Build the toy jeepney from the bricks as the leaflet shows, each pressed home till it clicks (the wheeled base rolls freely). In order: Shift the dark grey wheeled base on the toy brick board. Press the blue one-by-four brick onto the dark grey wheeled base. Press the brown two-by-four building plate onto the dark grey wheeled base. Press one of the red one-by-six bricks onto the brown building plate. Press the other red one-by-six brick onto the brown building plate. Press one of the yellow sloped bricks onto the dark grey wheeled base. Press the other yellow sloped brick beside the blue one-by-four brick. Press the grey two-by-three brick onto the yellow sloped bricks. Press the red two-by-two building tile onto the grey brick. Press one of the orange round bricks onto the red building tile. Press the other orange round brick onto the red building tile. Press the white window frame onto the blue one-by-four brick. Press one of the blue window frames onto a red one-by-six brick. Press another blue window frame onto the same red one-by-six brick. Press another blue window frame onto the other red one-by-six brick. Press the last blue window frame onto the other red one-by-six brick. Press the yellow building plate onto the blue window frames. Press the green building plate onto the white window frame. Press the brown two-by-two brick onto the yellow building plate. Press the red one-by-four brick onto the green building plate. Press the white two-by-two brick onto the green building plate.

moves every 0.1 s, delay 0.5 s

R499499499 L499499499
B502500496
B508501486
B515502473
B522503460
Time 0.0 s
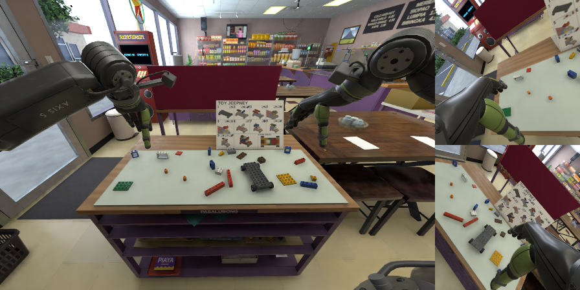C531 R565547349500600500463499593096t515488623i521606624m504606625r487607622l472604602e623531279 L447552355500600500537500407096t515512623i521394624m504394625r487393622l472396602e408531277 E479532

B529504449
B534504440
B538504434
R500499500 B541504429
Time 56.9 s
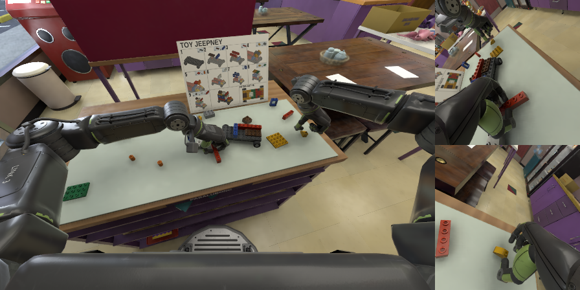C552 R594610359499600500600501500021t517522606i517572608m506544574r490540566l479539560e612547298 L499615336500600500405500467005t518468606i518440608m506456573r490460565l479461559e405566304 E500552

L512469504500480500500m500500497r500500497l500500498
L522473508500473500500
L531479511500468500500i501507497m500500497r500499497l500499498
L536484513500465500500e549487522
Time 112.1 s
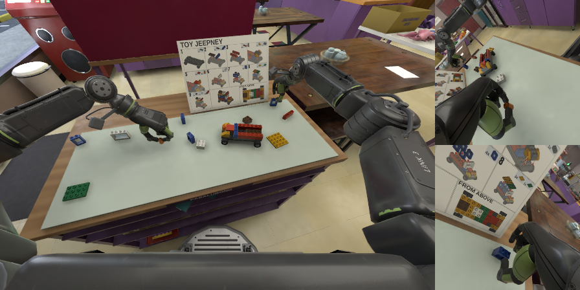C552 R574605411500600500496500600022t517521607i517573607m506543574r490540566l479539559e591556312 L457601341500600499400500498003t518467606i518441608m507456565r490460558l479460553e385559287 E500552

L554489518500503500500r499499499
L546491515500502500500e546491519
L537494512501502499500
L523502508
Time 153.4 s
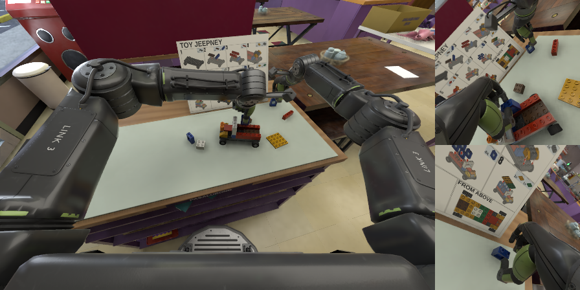C552 R573606411500600500496500600022t517521607i517573607m506543574r490540566l479539559e590557312 L528595361499600504491504400004t517466606i518441608m507455563r490457556l478458551e450540317 E500552

hold
hold
R500504499500501500500t501512500i502489501 L499500500t500496499i501507496
R502509499 L499501500
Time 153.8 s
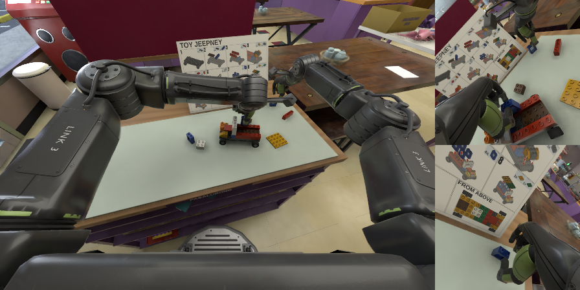C552 R573606411500600500496500600022t517521607i517573607m506543574r490540566l479539559e590557312 L528597361499600508493508401004t517466606i518441608m507455563r490457556l478458551e451540318 E500552

R501510499t501508500i501494500 L499502499499500500500
R500508499t500499499i500500498m500500499r500500499l500500499 L499503499
R499504499t500496500i500497500m500500501r500500499l500500501 L498503499499500500500
R499501499t500498500r499500500l500500501 L498504499
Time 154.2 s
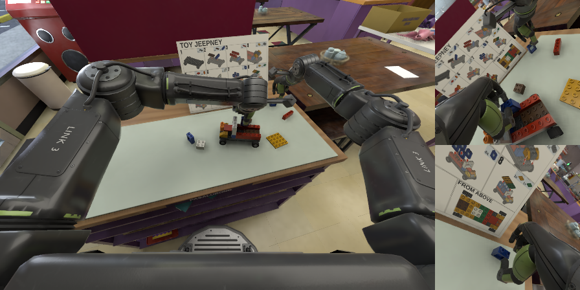C552 R573606411500600500496500600022t517521607i517573607m506543574r490540566l479539559e590557312 L528597361499600508493508401004t517466606i518441608m507455563r490457556l478458551e451541318 E500552

Rt500502500m500500501r500500501 L499504499e503500500
Rt500504500i500499500 L499504499
Rt500502499i500498499m500500499r501500500l500500499
Rt500503498i500496497m500500497r500500498l500500498
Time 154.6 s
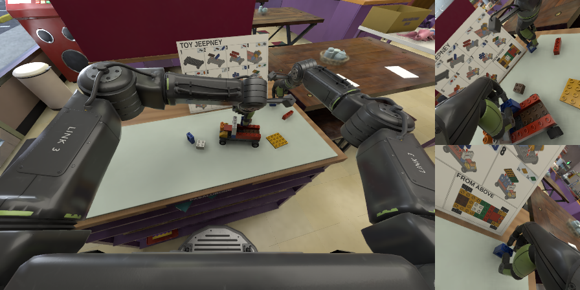C552 R574610411500600500497500600008t518531607i518564608m506543574r490540566l479539559e589559312 L528598361499600507493507400004t517467606i518441607m507455563r490457556l478458551e451541318 E500552

Rt500505497i501493496r500500497l501500497
R499499499i501494498m500500497r500500497
Rm500500497r500500497l501501497
Rt501503499i501496499m500500497r500500497
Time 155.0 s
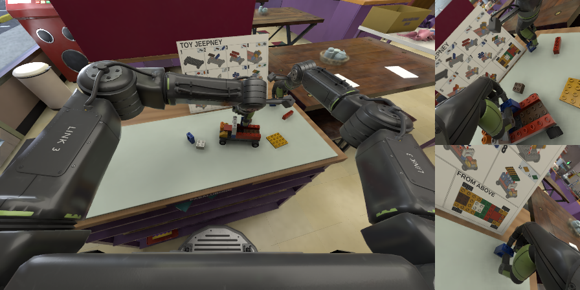C552 R574611411500600500497500600006t518531607i518561608m506543575r490540566l479539560e589559313 L528598361499600507493506400004t517466606i518441607m507455563r490457556l478458551e451541318 E500552

R499499499t500501500m500500497r500500497l500500498
Ri500497499m500500497r500500497l500500498
Rt499499500i500498499r500501498l500501498
Rm500501500r499501500l500501500
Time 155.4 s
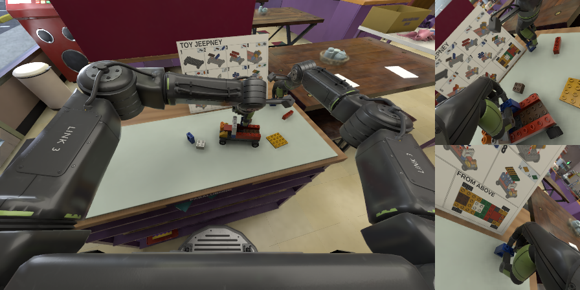C552 R574611411500600500497500600003t518533605i518559607m507543571r490540563l479539557e589559313 L528598361499600507493506400004t517466606i518441607m507455563r490457556l478458551e451541318 E500552

Rt500499500m500500502l500500501
Ri500499500m500500503r500500502l500499502
R499498499t500502499i500497499r500500502l500499502 Lt500498500i500503499
Rt500505498i501495498m499500500r500501500l501500500 L499501499t500500501i500501500
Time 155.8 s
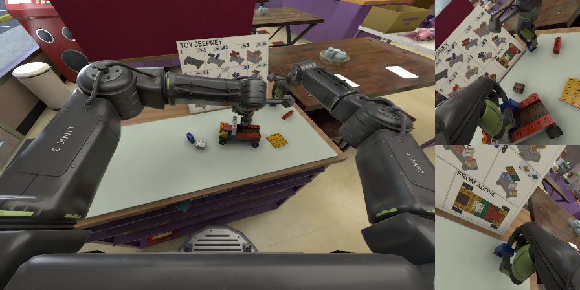C552 R574611411500600500497500600003t518533606i518559608m507543568r490540560l479540555e589559313 L528598362499600507493506400004t517466606i518441607m507455563r490457556l478458551e451541318 E500552

R499497499t500506498i501494497m500500497r500501498l501501498 L499500499t500503501i500498500
Ri501493497 L499499499t500505501i500496500
Rt501506498m500500497r500501497l500501498 L499494499t499511500i499489500m500501503r500501502l500501501
Rm500500497l500500498 L498483499t499511501i498487500m500501506r500504504l501503503
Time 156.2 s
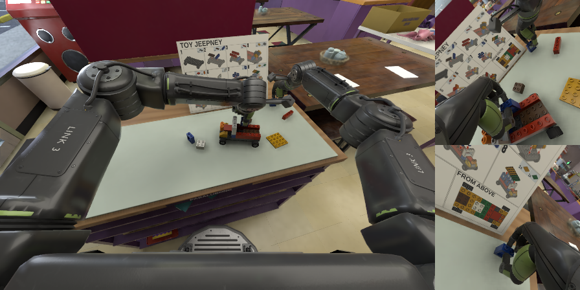C552 R574611411500600500497500600005t518532606i518559608m507544569r490541561l478540555e589559313 L528598362499600507493506400004t517466606i518441607m507455563r490457556l478458551e451541318 E500552

R499493498r500501497l500500498 L488477498500499500500i498491500r500501505l501502505
R498485497 L470480496499497500500t500502500m500500506r500501503
R492479489501501500500m500501499l500501499 L452487495499495500500m500500505r500499505l500500502e458489496
R483478476501502500500 L440494495500495500500i500501500m500501505l500499503e449492493
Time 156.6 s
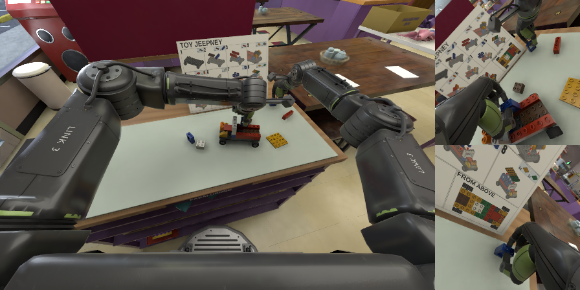C552 R574610411500600500497500600003t517533606i518559608m506544567r490541560l479541554e589559312 L528598361499600506493506400007t517469606i518439607m507455563r490457556l478458551e451541318 E500552

R477481462501503499500 L436498494500494500500l500500503e445498490
R471484454501503500500 L436499493499493500500r500500502e446500486
R468487449501503500500 L437500493499493500500e448501482
R467487447501504500500 L436500494499493500500r500501501l500500501e450502478
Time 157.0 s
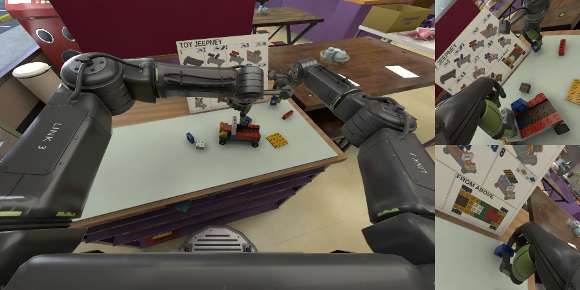C552 R573606410500600500497500600003t518533606i518559608m506544564r490542557l479541552e592557311 L519590360499600506496505400023t516479607i517427607m507456570r490459561l479461555e440535316 E500552

R466486447501504500500 L434499495499492500500e450502473
R467487449500503500500 L434499494499492500500r500501501e452503469
R471489455500503500500 L434499494499491500500
R475492462 L434499494499491500500
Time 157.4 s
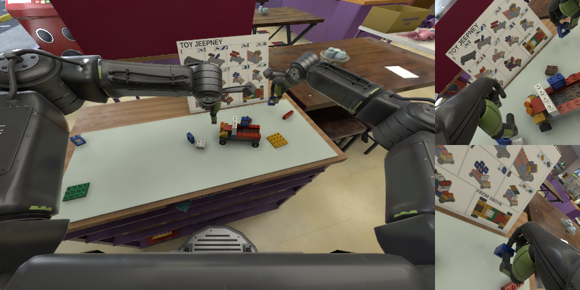C552 R565600396500600502501498600004t518533606i518559608m506545563r490543556l478542551e603554305 L495590358499600505505505400022t517479607i517428607m507457574r490459564l479461558e422535312 E500552

R482497471499501501500 L435499494499491500500
R489504482499501501500e498499502 L435499494499491500500e468506460
R495507491 L436499495499491500500
R498504497 L436498495499491500500
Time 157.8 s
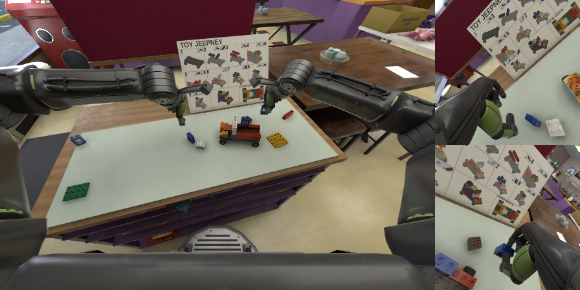C552 R549594371500600504507496600004t518533606i518559608m506545563r490543556l478542551e610551300 L463590355499600504518504402021t517479607i517428607m507457574r490460566l478461559e395537296 E500552

L435499494499491501500
L435499493500492500500
L435499494500492500500
L435499494499492500500
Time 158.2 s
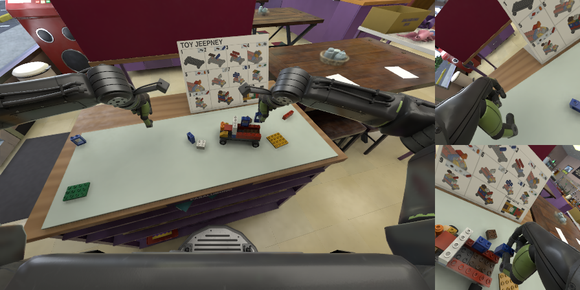C552 R543594361500600504509496600004t518533606i518559608m506545563r490543556l478542551e610550301 L438590353499600503530503405021t517479607i517428607m507457574r490460566l478461559e383539283 E500552

L436499494499492500500
L436498494500493500500
L439501494500493500500
L445509494500494501500
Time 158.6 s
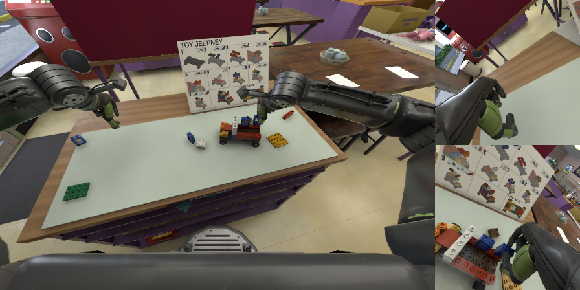C552 R542595360500600503509497600004t518533606i518559608m506545563r490543556l478542551e610550301 L409590350499600501542502409021t517479607i517428607m507457574r490460566l478461559e373544265 E500552

L458518496500495501500
L478527497500496500500
L494528498
L500523499501499501500
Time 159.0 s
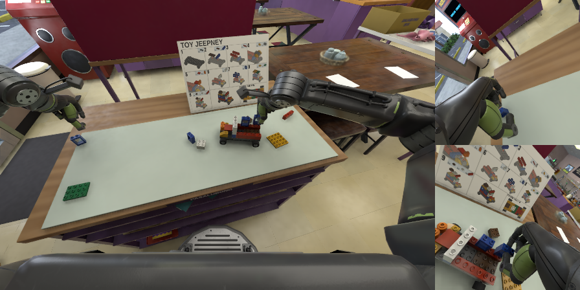C552 R542595361500600503509497600004t518533606i518559608m506545563r490543556l478542551e610550301 L380590347500600500552500415021t517479607i517428607m507457574r490460566l478461559e370548253 E500552

L501514499501499501500
L501505499
hold
hold
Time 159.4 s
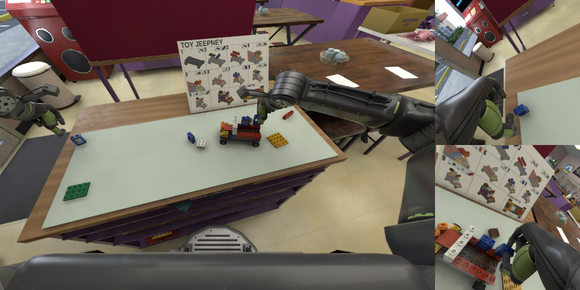C552 R542595361500600503509497600004t518533606i518559608m506545563r490543556l478542551e610550301 L361598346501600499559499419021t517479607i517428607m507457574r490460566l478461559e370550249 E500552

hold
hold
R502499499 L503498500
hold
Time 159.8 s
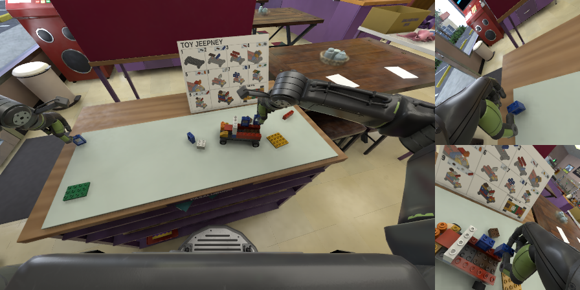C552 R542595360500600503509497600004t518533606i518559608m506545563r490543556l478542551e610550301 L361605346500600500560500420021t517479607i517428607m507457574r490460566l478461559e370551249 E500552

L502498499
hold
L501498499
hold
R501501499501501500500
R501502498
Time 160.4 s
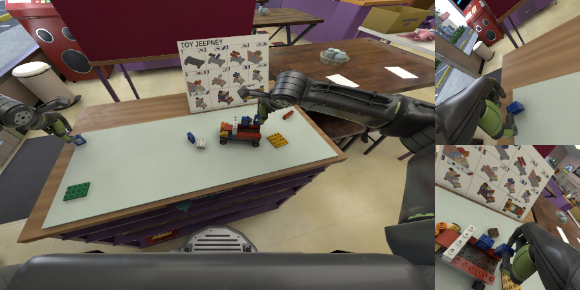C552 R543595360500600503509497600004t518533606i518559608m506545563r490543556l478542551e610550301 L362605346500600500560500420021t517479607i517428607m507457574r490460566l478461559e370551249 E500552

R500503497501500501500
R501503498
R501502499
R501502499
hold
R501500499
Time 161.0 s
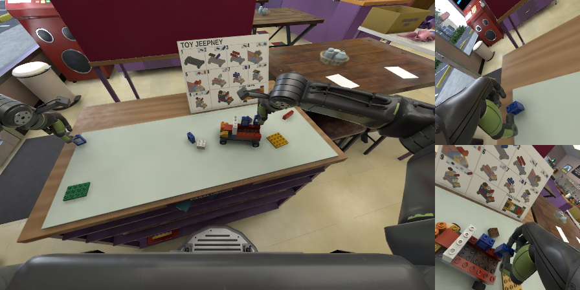C552 R543596360500600504510496599004t518533606i518559608m506545563r490543556l478542551e610551301 L362605346500600500560500420021t517479607i517428607m507457574r490460566l478461559e370551249 E500552

hold
hold
R501500500 L501504500t501492500i501508501
R501501500499501500500 L501510500t500494500i500501500
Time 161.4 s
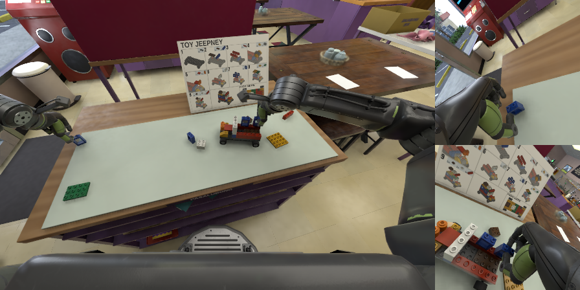C552 R543597360499600505510496599004t518533606i518559608m506545563r490543556l478542551e610552300 L362605346500600500560500420021t517479607i517428607m507457574r490460566l478461559e370551249 E500552

R501502499 L501511500t500496499i500503499m500500499r500500499l501500499
R501503499499500500500 L501509500t501494500i501505500m500500501r499500500l501500500
R501504499 L501504499t501494500i501504501
R501504499499500500500 L501501499t500498501i500504501l500500501
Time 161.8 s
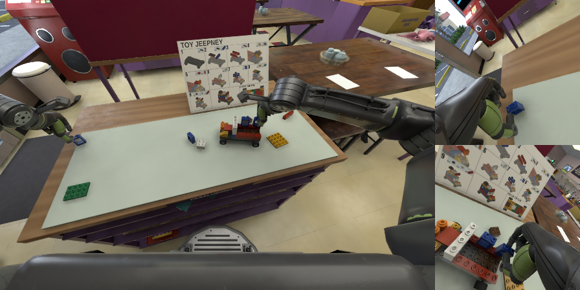C552 R543597360499600505510495599004t518533606i518559608m506545563r490543556l478542551e610552300 L362605346500600500560500420021t517478607i517428607m507457574r490460566l478461559e370551249 E500552

R501504499 Lt500500499i500504500
R501504499499500500500 Lt500500499
R501504499 Lt500498500
Lt500500499i500502499m499500499
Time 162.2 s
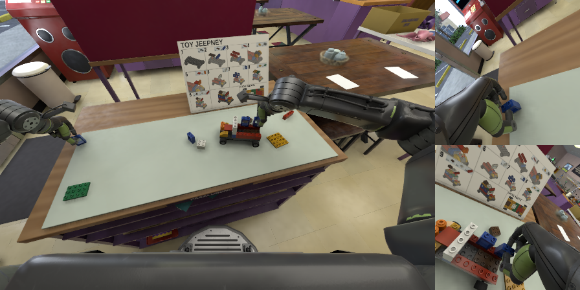C552 R543598360499600504510497599003t518533606i518559608m506545563r490543556l478542551e610552301 L362610346500600500560500420008t518469607i518435608m507457574r490460566l479461559e370552250 E500552

Lt501498499i501504498m500500498r500500498l500500498
R501504499499500500500 Lt500495498i501506497m500500497r501500497
Ri501492496 Lm500500497l501500497
R500504498499500496500t500508497i502490495 Lt500495498i501505498m500500497r500500497
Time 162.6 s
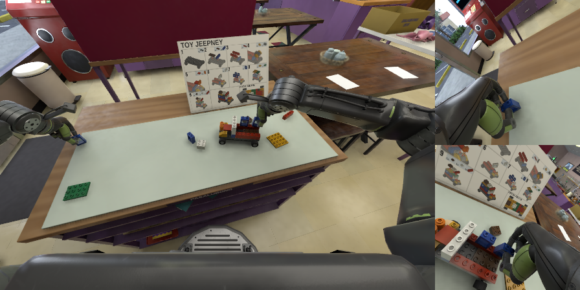C552 R543598360499600503510497599003t518533606i518558608m506545563r490543556l478542551e610552301 L362611346500600500560500420006t518469606i518439608m507457575r490460566l479461560e370552250 E500552

R499504498500500492500m500501499 Li501504499m500500497r500500497l501499498
R499505499500500492500 Lt501497499m500500497r500500497l501500498
R499505499500500495500 Lt500498499i500503499m500500497r500500497l500500498
R501505498 Lt500499500i500503499m500500497l500500498
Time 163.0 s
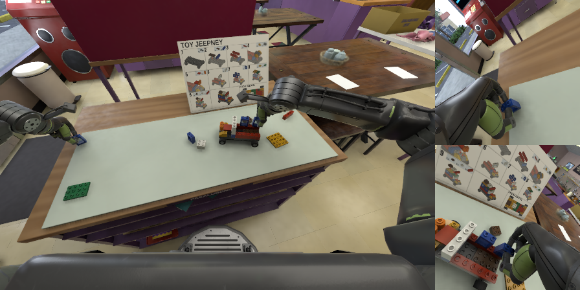C552 R543599360499600502510498599003t518533606i518558608m506545563r490543556l478542551e610552301 L362611346500600500560500420003t517467606i518441607m506457572r490460564l479461557e370552250 E500552

R502505498499500499500 Lt500500499i500502499m500499498r499499499l500499499
Lt500501500m500499500r499498500
Li500501500m500500502r500499502l500500502
Rt500506498i501492497 L501497500t500499500i500502499m500500504
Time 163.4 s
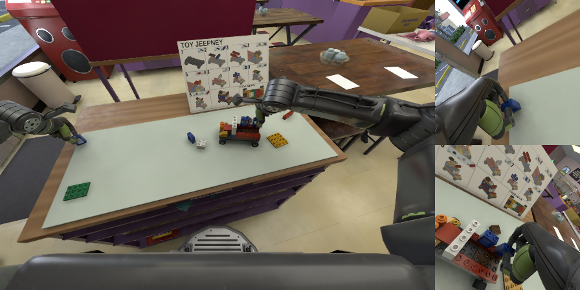C552 R542599360508600503510496599003t518534605i519558607m506545563r490543556l478542551e607552304 L362611346500600500560500420003t518467606i519440608m506457568r490460561l479460555e370552250 E500552

R501503499t500502499i500497499 L501488500t500496498i501504498m500500502
R500502499t500499500i500501500 L501476500t500494498i501506497m500500499r500499498l500500499
R501501499t500496501i500503500 L501462499500501500500m500500497l500499498
R501499499t500494501i500504500 L502452500500503500500i501506497m500500497r500500497
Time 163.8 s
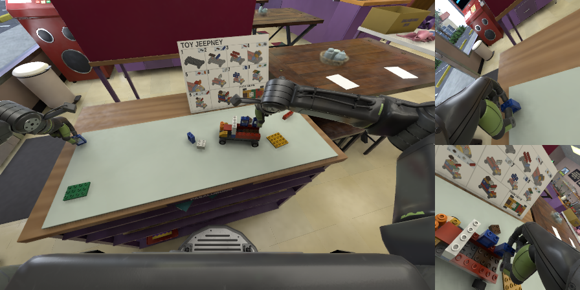C552 R542599360509600503510496599003t518534605i519558607m506546562r490543556l478542551e606551304 L362610346500600500560500420005t518468606i518440608m506456566r490459560l479459554e370552250 E500552

R501491499t499489501i499511500m500499505r500499502l500499501 L510445500500504500500t501494498m500500497r500499497l501499498
R501482499500499500500t499492501m500499506r500498506l501498505 L522445500500505500500m500500497l500499498
R506474495500496501500t500496500i499506500m500500506r500500505l500499504 L542463499500506500500m500499498
R514471489500494502500m500500506r500499503l500499503e517487485 L559483499500507500500
